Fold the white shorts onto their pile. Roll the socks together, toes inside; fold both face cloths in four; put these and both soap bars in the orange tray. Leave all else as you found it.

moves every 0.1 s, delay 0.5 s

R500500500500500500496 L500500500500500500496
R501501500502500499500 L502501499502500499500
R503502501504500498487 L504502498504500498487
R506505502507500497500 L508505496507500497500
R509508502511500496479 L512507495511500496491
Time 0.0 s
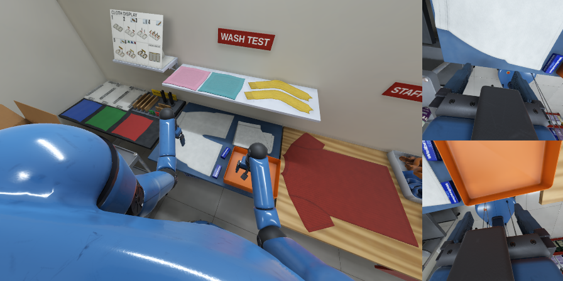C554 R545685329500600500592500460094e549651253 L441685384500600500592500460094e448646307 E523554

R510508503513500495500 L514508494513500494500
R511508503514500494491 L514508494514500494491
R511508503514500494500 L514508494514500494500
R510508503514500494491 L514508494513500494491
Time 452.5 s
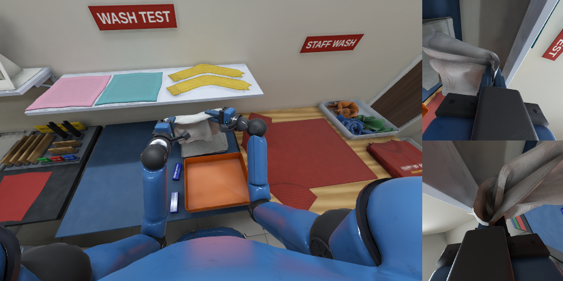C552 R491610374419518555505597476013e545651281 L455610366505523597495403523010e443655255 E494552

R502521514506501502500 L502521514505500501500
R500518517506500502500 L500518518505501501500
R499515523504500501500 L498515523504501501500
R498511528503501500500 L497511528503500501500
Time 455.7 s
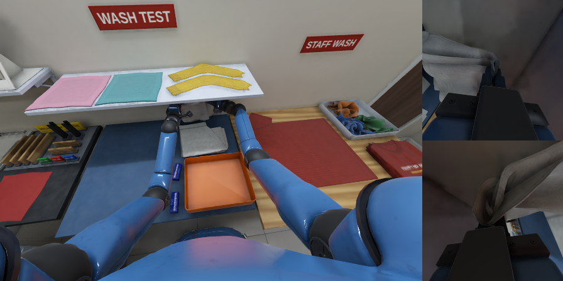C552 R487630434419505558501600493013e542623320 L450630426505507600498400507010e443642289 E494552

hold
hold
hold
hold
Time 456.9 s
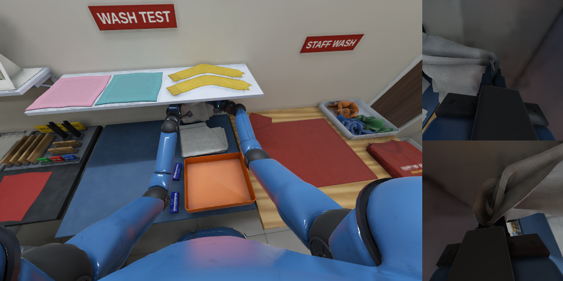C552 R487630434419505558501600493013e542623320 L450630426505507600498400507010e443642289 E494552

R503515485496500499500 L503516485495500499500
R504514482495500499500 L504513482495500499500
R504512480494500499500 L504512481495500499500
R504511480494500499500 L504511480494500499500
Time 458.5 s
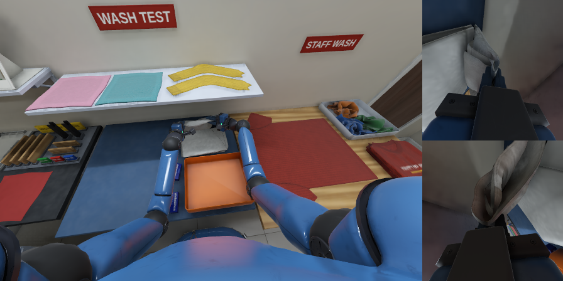C552 R491652409420528553507592462013e544642299 L455653401506536593493407537009e444651270 E494552

R503514482491499498500 L503515482491500498500
R503514482491500498500 L503514482491500498500
R503514482490500498500 L504514482490500498500
R503515482490500498500 L504514483489500498500
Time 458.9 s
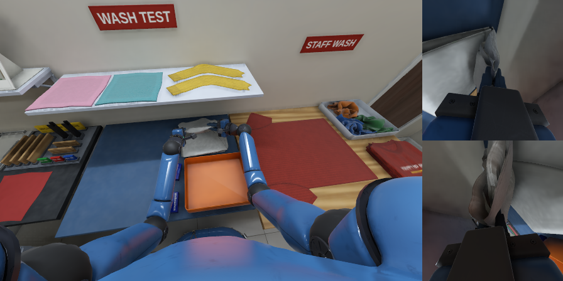C552 R493659401421536549509587451013e545646293 L457659393506547588491413548009e444653265 E494552

R504514484491499498500 L503514483490500498500
R503513485491499498500 L503514484491500498500
R503512485491500498500 L503513486491500498500
R502510488493500498500 L502510489492501498500
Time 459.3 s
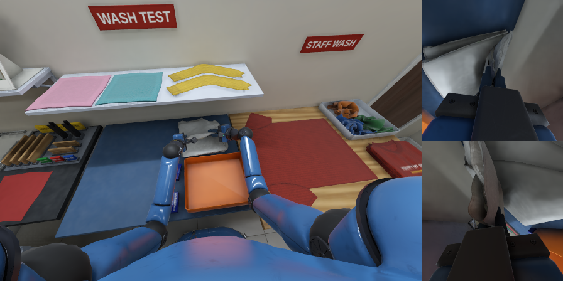C552 R494666393422545544512579440013e546648289 L458666385508559581488420559009e444654262 E494552

R501507492495500499500 L502507492494501499500
L501504495
hold
hold
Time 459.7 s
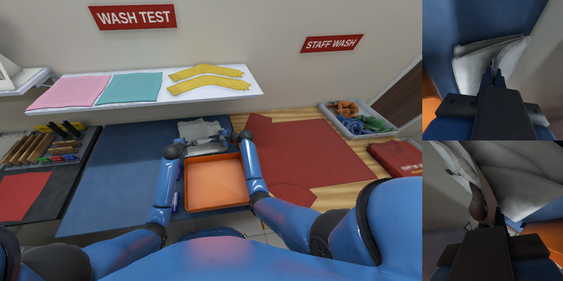C552 R496672386423553536514569429012e546649286 L460673378510570571486430570009e444654260 E494552

R500499499
hold
hold
hold
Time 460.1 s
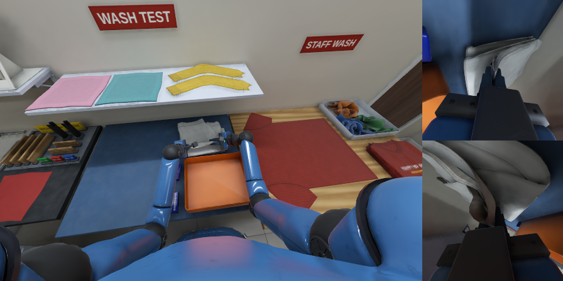C552 R496675383424556533515564425012e546650285 L460675375511574566486435575009e444654260 E494552

R500499499 L500499499
hold
hold
R500500499500500500510 L500500499500500500510
R500500499500500500507
L500499500
hold
R500499500500500500504 L500499500500500500507
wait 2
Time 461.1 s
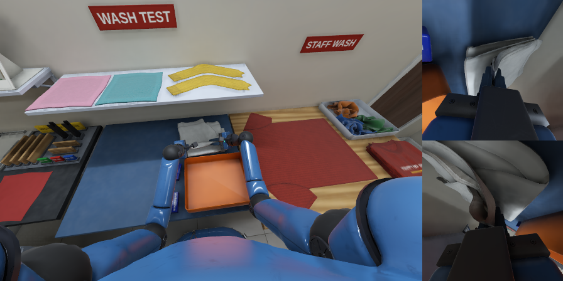C552 R496675383424556533515564425012e546650284 L460675375511574566486435575009e443654260 E494552

hold
hold
hold
L500500500500500500503
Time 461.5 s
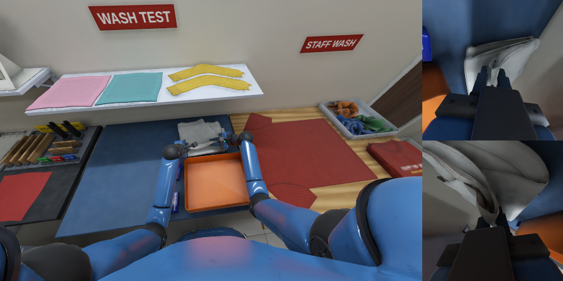C552 R496674383424556533515564425019e546650284 L460675375511574566486435575026e443654260 E494552

hold
R500499499500500500486 L500499499500500500486
R502496496 L500495496
R505491493 L501491492
R508486489500500500510 L503486489500500500510
R511483487 L504483486500499500515
R514481485500500500515 L504480483
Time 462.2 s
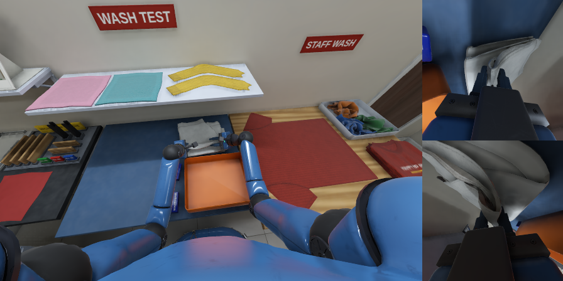C552 R496674383424556533515564425026e546650284 L460675375511574566486435575026e443654260 E494552

R515479484500499500516 L503479482500501500511
R513481486502498497500 L502481487500503503500
R511485489505497493503 L500484493501506507496
R510486492508495489500 L497485496501509511500
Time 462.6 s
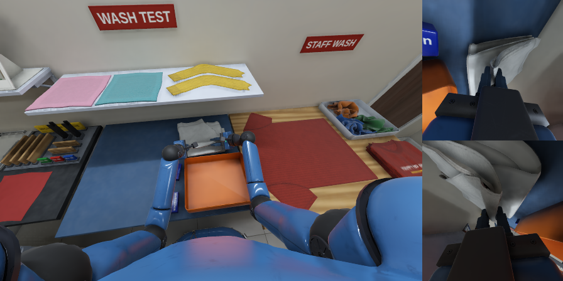C552 R498671380424556533515564425013e547651282 L461672372511574566486435575013e444655258 E494552

R510487494509494486505 L494486497501511513500
R508488495510494485500 L492487497501511514500
R508489495510494485500 L491488497501511514503
R508490496510494486500 L490489498501511514500
